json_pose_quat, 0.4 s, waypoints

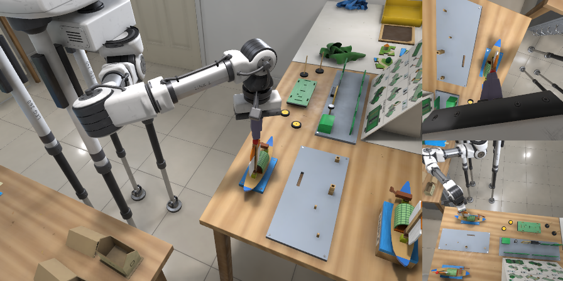R 705 -81 215, 1 0 -100, -88 -48 -1, 0. Base. Camera 874 -643 744, -35 64 -68, 91 41 -8
{"arm": {"position": [0.705, -0.081, 0.215], "rotation": [0.003, -0.860, 0.511, -0.005], "gripper": 0.000}, "base": [0.000, 0.000, 0.000]}

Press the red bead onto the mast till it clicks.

{"arm": {"position": [0.705, -0.081, 0.202], "rotation": [0.000, -0.860, 0.511, -0.001]}}
